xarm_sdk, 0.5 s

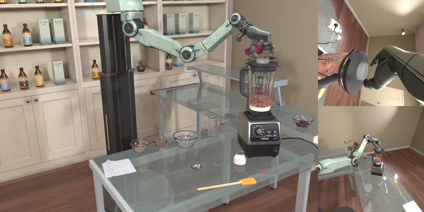R 891 159 544, 40 -60 -70, 84 55 1, 32, tips 20 20 149, 20 91 150, 8 52 89, -13 48 79. Camera 1583 -1383 778, -65 70 -29, 74 68 -4
arm.set_servo_cartesian([891.5, 158.5, 544.4, 178.9, 45.8, 122.5])
arm.set_gripper_position(237)
arm.move_thumb(19.5, 20.3, 148.6)
arm.move_index(19.7, 91.0, 149.7)
arm.move_middle(8.3, 52.1, 89.5)
arm.move_ring(-13.4, 48.4, 79.4)

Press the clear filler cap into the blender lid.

arm.set_servo_cartesian([892.6, 157.8, 551.7, 178.8, 26.0, 120.2])
arm.set_gripper_position(100)
arm.move_thumb(19.4, 31.6, 148.6)
arm.move_index(20.5, 78.3, 149.8)
arm.move_middle(8.3, 52.1, 89.6)
arm.move_ring(-13.4, 48.6, 79.0)
